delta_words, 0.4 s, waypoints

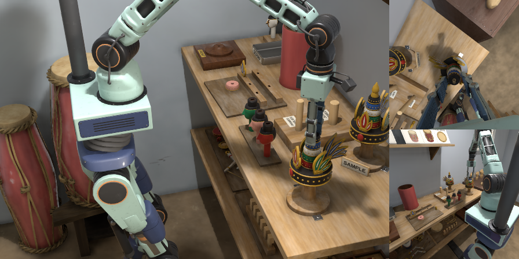R 273 810 1195, 0 100 0, -45 0 -89, 42. Base. Camera 1045, -2 55 83, 100 4 0

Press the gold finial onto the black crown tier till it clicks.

R left 1 up 25 away 3 tipaway 0 close 2 B500500500
